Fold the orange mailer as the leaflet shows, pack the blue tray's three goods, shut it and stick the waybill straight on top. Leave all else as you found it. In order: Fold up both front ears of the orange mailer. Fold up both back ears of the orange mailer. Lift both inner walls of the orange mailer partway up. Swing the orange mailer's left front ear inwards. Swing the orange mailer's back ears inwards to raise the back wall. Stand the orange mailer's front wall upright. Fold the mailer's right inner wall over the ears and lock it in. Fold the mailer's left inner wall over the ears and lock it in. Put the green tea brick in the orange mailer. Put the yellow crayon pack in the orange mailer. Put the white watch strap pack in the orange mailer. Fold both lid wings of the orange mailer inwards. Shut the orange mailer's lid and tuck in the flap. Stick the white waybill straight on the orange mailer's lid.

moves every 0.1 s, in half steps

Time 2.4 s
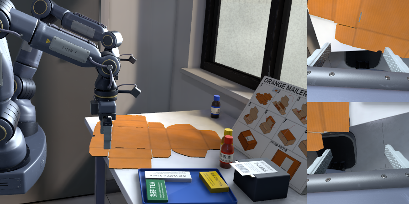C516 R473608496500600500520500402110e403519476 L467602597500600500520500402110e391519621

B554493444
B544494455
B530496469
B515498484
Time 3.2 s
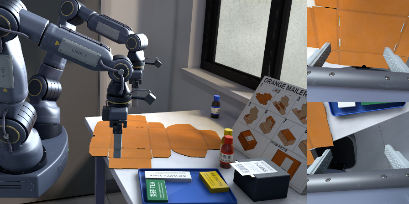C516 R483608485500600500508500400110e411519473 L488602586500600500508500400110e420519618

hold
hold
hold
R485512535502502499497 L478516515498498501497
R472524568502504499493 L458532531497498499493
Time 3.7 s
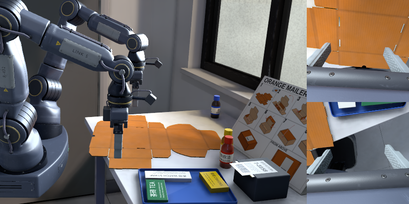C516 R482609486500600501508501400110e412519473 L487603586500600500509500400110e420519619

R463530589503504501500 L447540541497496499500
R464528586503504501490 L448540538497496499490
R466530585504504500500 L449540536
R466530585504504499497 L449540536498498501497
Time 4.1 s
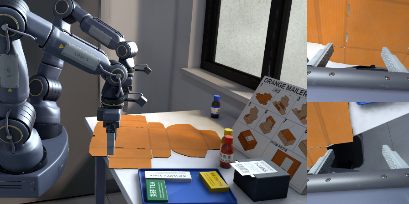C516 R475615504499600502505502400100e413519474 L477611594500600498511498401100e412518624

R466530585502506499500 L447540537496496501500
R466528585503506501496 L449538536496496500496
R466530585504504500500 L447540537496496500500
R465530583504504500497 L449538536497496499497
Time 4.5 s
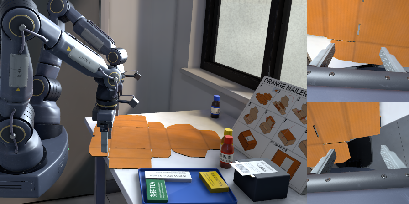C516 R469622522500600504501504400093e420519477 L467620602501600495513495401093e405518627

R466530585504504500500 L447540537498496501500
R468528580504504500500 L451538535498498501500
R479518553 L468524523498498501500
hold
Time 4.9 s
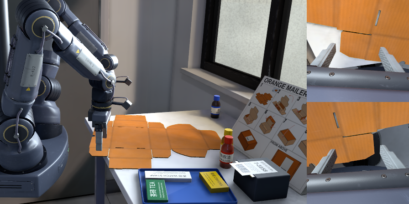C516 R463627537499600506499506400090e428519484 L458627609501600493516493401090e400518629

R498498501
L497498499
hold
hold
R497498499
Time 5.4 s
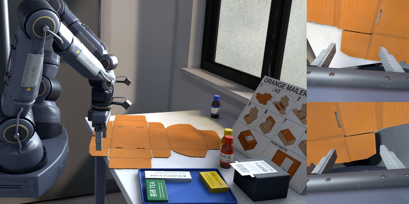C516 R463627537499600506499506400090e428519484 L458627609500600494516494401090e400518629

R497498497 L496498500
hold
hold
hold
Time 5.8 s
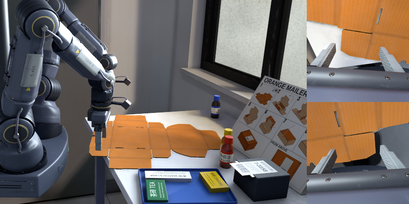C516 R462627537499600506499506400090e428519484 L457627609500600494516494401090e399518629

R498522501 L500522500
R498544501 L497544499
R498544501 L497544499
R498526501 L499526498
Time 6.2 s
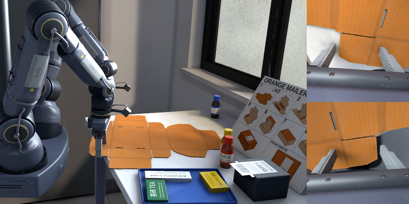C516 R462634537499600506499506400090e433520486 L457634609500600494516494401090e405518628

R498510505 L499510492
R498502511 L499504485
R499498513 L498504484
R498496507 L499500485
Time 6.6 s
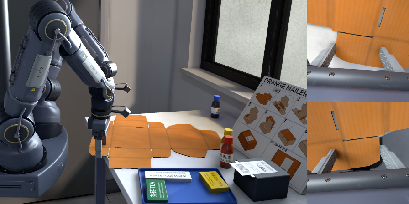C516 R462635539499600506499506400090e435521488 L457634608500600496516496401091e407518628

R499488503503500507500 L498494490492502507500
R499482503504500518500 L498486490489502517500
R498480505509498529500 L501480491484502527500
R498480507513496534500 L499480492482504532500
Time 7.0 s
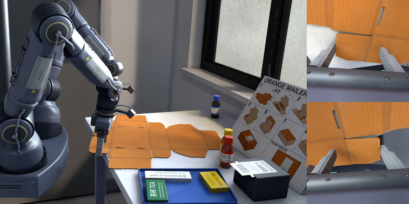C516 R462632539485599509499509400091e436522486 L457632607487599490515492402091e410519628

R497472510517496534500 L498472490478504532500
R497462514522498530500 L499462485473502525500
R495450525531498520500 L500450472465502515500
R494444536536500510492 L500444460462502506492
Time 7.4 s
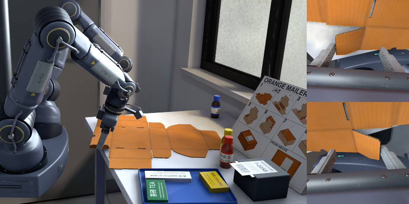C516 R462624542468592524498524403090e439525481 L457624604471592472515475404090e415521629

R494454551533500503500 L501452446468500499500
R493470556524500502470 L502468442476500498470
R494488551515500501500 L501488446485500499500
R495502544509500501461 L500502455489500500468
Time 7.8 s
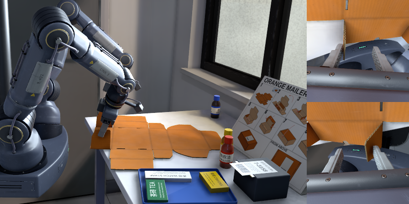C516 R461619551467587536498538407062e439525480 L458619594472587459515462409060e413520630

R492518537507500502500 L499518462493498498500
R493530533506500500479 L498530467495498498480
R493546528504500500500 L499544468496500500500
R494548524 L499548475
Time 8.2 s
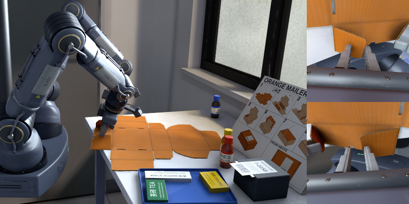C516 R460626559466585540498541409026e445528483 L458626586472585455515458411027e419522629

R498512501502500499500 L497514499
R500470472 L494476530
R502454448 L492456552
R502466435 L491466563
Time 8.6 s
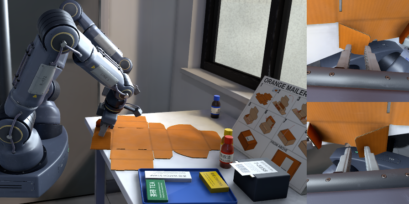C516 R460622553467585540498542409026e442526480 L457622593472585455515458411026e416521630

R504486430 L494486570
R510500434500500500513 L502500568500500500512
R538504458 L533504548
R570502487498500501525 L568502522500500500525
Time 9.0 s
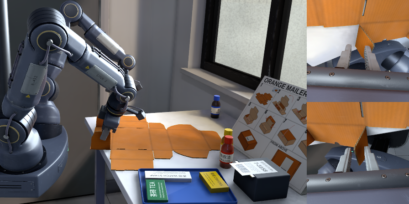C516 R464621542467585541498542409026e437525475 L459621604473585455515458411026e415522632

R589502503 L586502508502500499500
R589504503497498497535 L588504508505502496535
R585506500489498487500e546522519 L584504509513504489500
R580508498481496477517e533514526 L581508512521504482517
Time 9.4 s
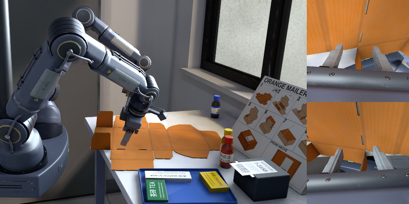C516 R484623542470589535501537407068e448531478 L480622606476589461512462408068e428526631

R582508497477494472500 L581510517528506477500
R581510495478494474510 L579512518528506477510
R583512495478494474500 L581510517528506477500
R581512495478494474510 L579512518526506478510
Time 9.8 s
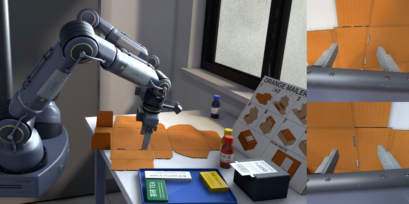C516 R502625541486597519511521403087e454533486 L497625610489597480503480402087e434528627

R580512496477494472500 L578512516526506478500
R575510496478494474500 L574510515526506478500
R548506497485496482500 L548504510518504485500
R516500498 L517500504
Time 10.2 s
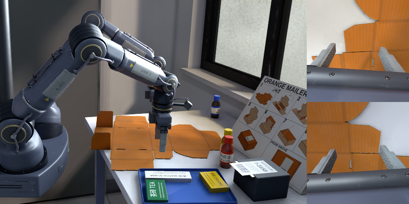C516 R514627541499600506516506401090e458535494 L509627612500600494498494400090e440530622

R499498498
hold
L497500499
hold
R500510496 L500512494500498500500
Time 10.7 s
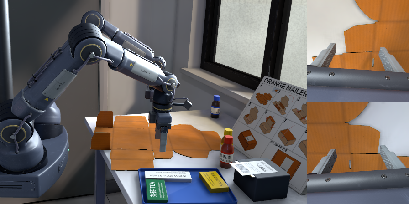C516 R514627541500600506516506401090e458535494 L509627612501600494498494400090e440530622

R508532486500498500500 L503532484500496500500
R509542484 L504544482
R505536490 L503536490
R501520502 L500520494
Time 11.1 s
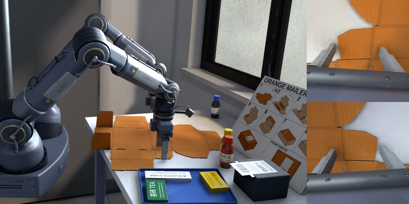C516 R516634538499600506517506402090e461537494 L510634610500600494500494400090e444533620

R498508511 L500508487
R497504516 L499508485
R497502516 L498504484
R497496510505500496500 L498500484494500496500
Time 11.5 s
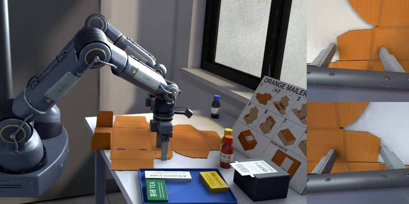C516 R516635540500600504517504401091e461538496 L510635609501600496500496400091e445533619

R498490507508500488500 L500492487493500488500
R498482505513502478500 L498486490489498476500
R496478506516502468500 L498480490487498466500
R495472510522502466500 L497474491484498463500
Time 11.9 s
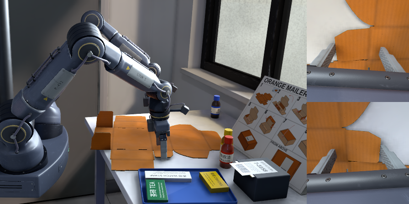C516 R516633540510599509516508402091e456533492 L510633608511599492501492400091e438529622

R496466512525502469500 L500466487481498466500
R497454520531502480500 L501454478473498474500
R497444533537502491500 L502444465466498483500
R495446549535500498492 L503448450465500492492
